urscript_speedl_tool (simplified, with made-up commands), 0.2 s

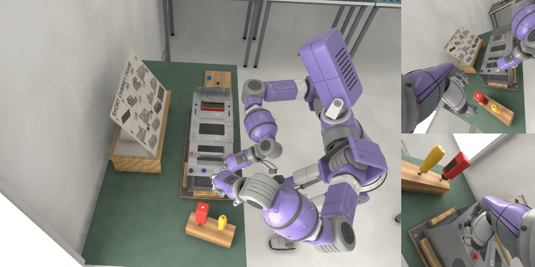R 149 1042 635, -18 93 33, -94 -7 -33, 5, tips 18 32 106, 18 60 108, 6 45 65, -10 42 58. L 105 818 411, 0 100 0, 64 0 -77, 60, tips 15 -9 124, 24 -84 125, 6 -84 125, -10 -40 66. Base. Camera 1211, 2 78 62, 100 -3 0

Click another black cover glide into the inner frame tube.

right: speedl(in_tool([0.012, 0.000, 0.008, 0.00, 0.00, 0.00]), a=5)
right: rq_move(253)
right: set_thumb([0.000, 0.000, 0.000])
right: set_index([0.000, 0.000, 0.000])
right: set_middle([0.000, 0.000, 0.000])
right: set_ring([0.000, 0.000, 0.000])
left: speedl(in_tool([0.000, 0.000, 0.000, 0.00, 0.00, 0.00]), a=5)
left: rq_move(95)
left: set_thumb([0.000, 0.000, 0.000])
left: set_index([0.000, 0.000, 0.000])
left: set_middle([0.000, 0.000, 0.000])
left: set_ring([0.000, 0.000, 0.000])
set_base([0.000, 0.000, 0.00])
